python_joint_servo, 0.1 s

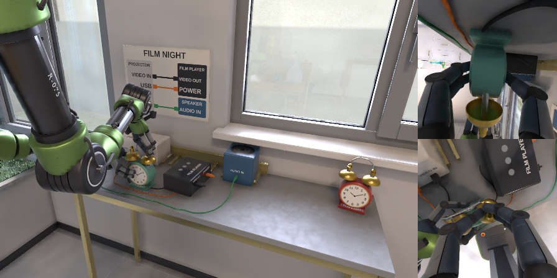R joints -25 9 97 22 -73 117, 550 10 153, 29 -12 -95, -16 -98 7, 5, tips 0 -13 144, 12 0 142, -12 17 147. L joints 5 0 71 83 -40 156, 537 63 66, 16 -90 -41, 99 17 0, 44, tips 0 30 145, 12 -31 146, -12 -30 146. Torso joints 696. Base. Camera -94 -657 578, 78 49 -38, 54 -84 2
right.servo_j([-0.444, 0.155, 1.693, 0.376, -1.270, 2.047])
right.gripper.move(0.005)
right.move_thumb(0.000, -0.013, 0.144)
right.move_index(0.012, 0.000, 0.142)
right.move_middle(-0.012, 0.017, 0.147)
left.servo_j([0.086, 0.007, 1.237, 1.454, -0.698, 2.727])
left.gripper.move(0.044)
left.move_thumb(0.000, 0.030, 0.145)
left.move_index(0.012, -0.031, 0.146)
left.move_middle(-0.012, -0.030, 0.146)
torso.move(0.696)
base.move(0.000, 0.000, 0.000)

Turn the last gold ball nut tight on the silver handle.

right.servo_j([-0.444, 0.155, 1.691, 0.377, -1.270, 2.046])
right.gripper.move(0.007)
right.move_thumb(0.000, -0.014, 0.144)
right.move_index(0.012, 0.003, 0.142)
left.servo_j([0.085, 0.008, 1.227, 1.457, -0.692, 2.717])
left.gripper.move(0.029)
left.move_thumb(0.000, 0.003, 0.135)
left.move_index(0.012, -0.007, 0.139)
left.move_middle(-0.012, -0.008, 0.139)
